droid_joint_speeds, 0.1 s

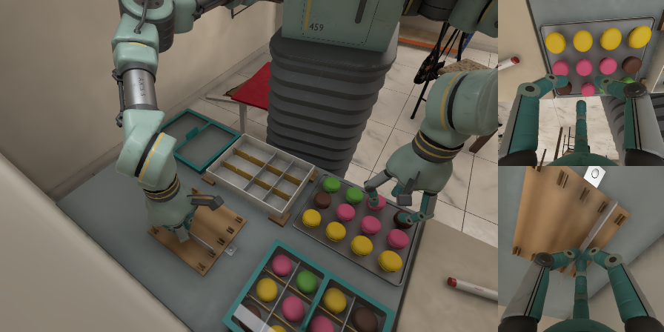R joints 91 19 -116 60 -98 80 -154, 626 -170 48, 0 0 -100, 98 -20 0, 0, tips 0 -10 146, 6 4 145, -6 4 146. L joints 87 49 -92 118 -127 105 -39, 436 223 119, 0 0 -100, 25 -97 0, 47, tips 0 32 147, 27 -16 147, -28 -16 147. Torso joints 464. Base. Camera 801 77 553, -60 -28 -75, -40 92 -2

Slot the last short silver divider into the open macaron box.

[0.19, 0.12, 0.00, 0.36, -0.03, 0.07, 0.34, 1.00, 0.000, 0.000, 0.000, 0.000, 0.000, 0.000, 0.000, 0.000, 0.000, 0.00, 0.00, 0.00, 0.00, 0.00, 0.00, 0.00, 0.67, 0.000, 0.000, 0.000, 0.000, 0.000, 0.000, 0.000, 0.000, 0.000, 0.000, 0.000, 0.000, 0.00]
